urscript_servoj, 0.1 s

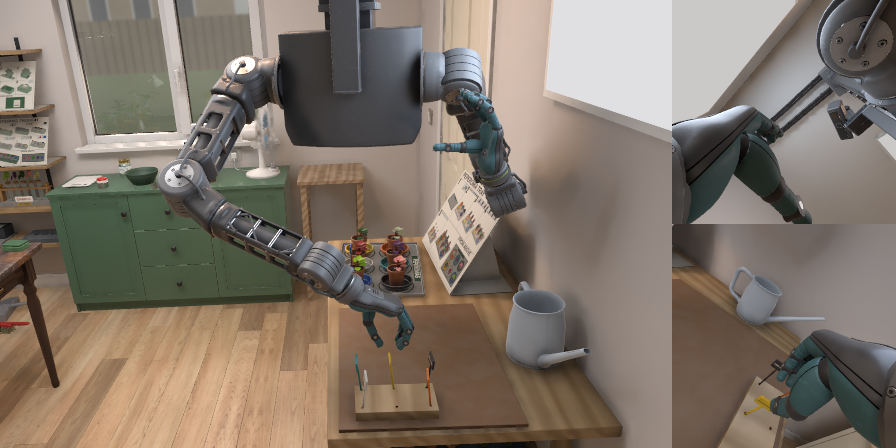R joints 53 20 -93 86 87 -36 -46, 382 103 1063, -2 13 -99, -15 98 13, 24, tips 15 27 125, 21 66 125, 4 67 125, -13 67 121. L joints -48 16 16 138 -2 71 77, 235 227 1481, 35 -84 42, -1 -45 -89, 96, tips 15 12 123, 21 -106 124, 4 -106 125, -13 -107 122. Torso joints 676. Base. Camera 1347 162 1688, -92 -15 -36, -14 99 -4
servoj([0.9328, 0.3511, -1.6286, 1.5085, 1.5179, -0.6314, -0.7999]) # right
rq_move(191) # right
set_thumb([0.015, 0.027, 0.125]) # right
set_index([0.021, 0.066, 0.125]) # right
set_middle([0.004, 0.067, 0.125]) # right
set_ring([-0.013, 0.067, 0.121]) # right
servoj([-0.8443, 0.2772, 0.2803, 2.4137, -0.0337, 1.2452, 1.3480]) # left
rq_move(0) # left
set_thumb([0.015, 0.012, 0.123]) # left
set_index([0.021, -0.106, 0.124]) # left
set_middle([0.004, -0.106, 0.125]) # left
set_ring([-0.013, -0.107, 0.122]) # left
set_torso([0.676])
set_base([0.000, 0.000, 0.0000])

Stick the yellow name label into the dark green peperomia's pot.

servoj([0.9338, 0.3443, -1.6229, 1.4943, 1.5243, -0.6345, -0.8097]) # right
set_base([0.000, 0.000, 0.0001])
